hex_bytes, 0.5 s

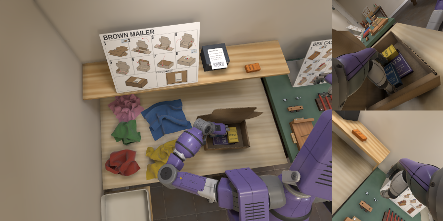R 721 866 402, 6 99 9, -26 -7 96, 44, tips 15 17 124, 21 76 125, 4 76 126, -13 76 122. L 288 1166 251, 5 99 9, -100 6 -5, 90, tips 15 6 124, 21 -99 126, 4 -99 125, -13 -99 122. Base. Camera 1216, -1 95 32, 100 1 0

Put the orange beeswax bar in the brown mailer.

8008008008008008008918008008008008008008008008008008008009447542C67FA7F87F042C8027428157FC87480780083D80580080E800800800800
